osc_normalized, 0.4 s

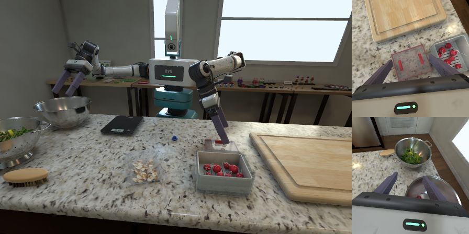R 657 -313 212, 70 -8 -71, -12 -99 0, 89. L 562 404 97, -5 46 -89, 100 7 -2, 128. Base. Camera 1171 401 391, -88 -29 -38, -33 95 2

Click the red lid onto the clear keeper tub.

[0.000, 0.000, 0.000, 0.000, 0.000, 0.000, -0.40, -0.005, 0.005, -0.185, 0.065, -0.017, 0.238, -1.00, 0.000, 0.000, 0.000]
